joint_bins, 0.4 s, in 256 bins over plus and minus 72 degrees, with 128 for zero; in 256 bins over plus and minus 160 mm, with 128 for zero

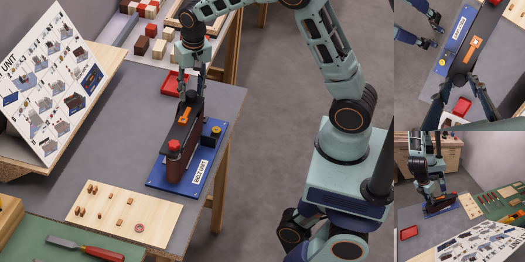R joints 5 27 -10 104 6 49 29, 498 -108 169, 0 0 -100, 73 68 0, 47. Torso joints 404. Base. Camera 96 1234 1400, 19 -68 -71, -95 -30 3

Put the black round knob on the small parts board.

113 130 108 128 141 130 208 86 128 128 128 128
